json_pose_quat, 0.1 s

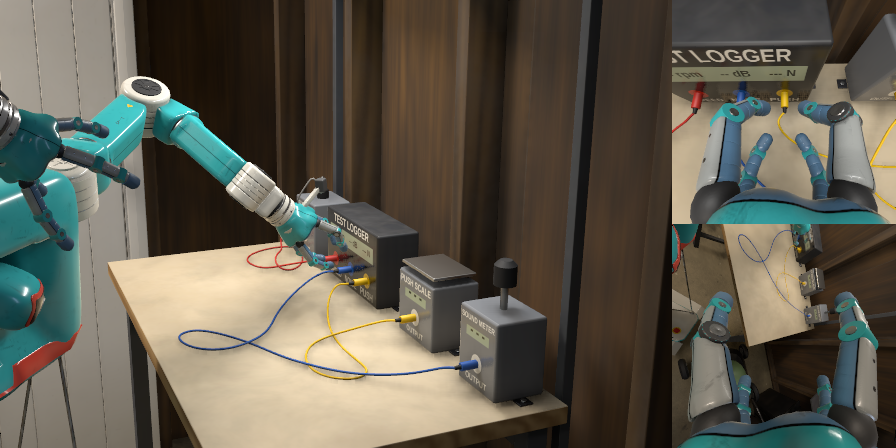R 322 -82 396, 25 74 -62, 97 -18 18, 126, tips 0 -73 123, 72 0 123, 0 72 123, -72 0 123. L 404 606 114, 57 47 -68, 82 -25 51, 44, tips 0 29 123, 28 0 123, 0 -29 123, -29 0 123. Base. Camera 901 -953 632, -29 92 -27, 95 30 0
{"right": {"position": [0.322, -0.082, 0.396], "rotation": [0.211, -0.667, -0.604, -0.382], "gripper": 0.126, "thumb": [0.000, -0.073, 0.123], "index": [0.072, 0.000, 0.123], "middle": [0.000, 0.072, 0.123], "ring": [-0.072, 0.000, 0.123]}, "left": {"position": [0.404, 0.606, 0.114], "rotation": [0.015, 0.680, 0.612, 0.403], "gripper": 0.044, "thumb": [0.000, 0.029, 0.123], "index": [0.028, 0.000, 0.123], "middle": [0.000, -0.029, 0.123], "ring": [-0.029, 0.000, 0.123]}, "base": [0.000, 0.000, 0.000]}

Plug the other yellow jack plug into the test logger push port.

{"left": {"position": [0.380, 0.589, 0.157], "rotation": [0.012, 0.680, 0.617, 0.397], "gripper": 0.046, "thumb": [0.000, 0.030, 0.123], "index": [0.030, 0.000, 0.123], "middle": [0.000, -0.030, 0.123], "ring": [-0.030, 0.000, 0.123]}}
